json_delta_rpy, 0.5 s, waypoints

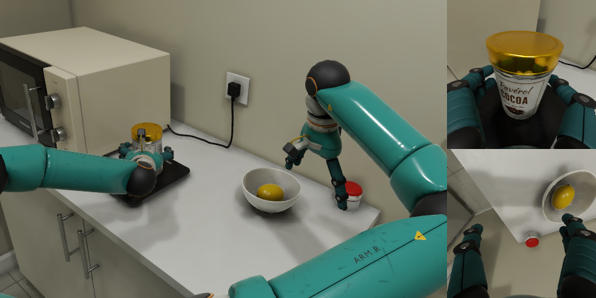R 490 -506 168, 16 -15 -98, 90 44 8, 126, tips 0 -75 146, 12 74 146, -12 74 147. L 761 -139 86, 97 1 -25, 0 -100 -1, 88, tips 0 53 145, 12 -52 147, -12 -52 147. Camera -133 -218 600, 86 -12 -49, -10 -99 6

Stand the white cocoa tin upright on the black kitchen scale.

{"right": {"position": {"x": -0.1, "y": 0.0, "z": 0.1}, "rotation": {"roll": 0.3, "pitch": -0.3, "yaw": 0.0}, "thumb": {"thumb_x": 0.0, "thumb_y": 1.0, "thumb_z": 0.5}, "index": {"index_x": 0.0, "index_y": 0.4, "index_z": 0.8}, "middle": {"middle_x": 0.0, "middle_y": -0.4, "middle_z": 0.1}}, "left": {"position": {"x": -51.9, "y": -0.9, "z": 16.0}, "grip": 0.86, "thumb": {"thumb_x": 0.0, "thumb_y": 11.7, "thumb_z": 0.5}, "index": {"index_x": 0.0, "index_y": -11.3, "index_z": 0.2}, "middle": {"middle_x": 0.0, "middle_y": -11.3, "middle_z": 0.2}}}
